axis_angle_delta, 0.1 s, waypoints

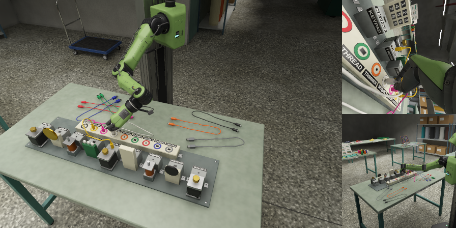R 344 -684 90, -62 -28 -74, 35 -93 6, 1, tips 15 35 124, 16 57 126, 6 44 74, -10 40 66. Base. Camera 1052 -982 796, -54 53 -66, 70 71 -1

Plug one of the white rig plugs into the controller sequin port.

position: 0.0 0.0 -0.2; rotation: -0.32 -0.95 -0.06 0.1; gripper: 0.0; thumb: 0.1 0.9 -0.2; index: 0.2 -1.0 -0.3; middle: 0.0 0.0 -0.1; ring: 0.0 0.0 0.0
base: 0.0 0.0 0.0
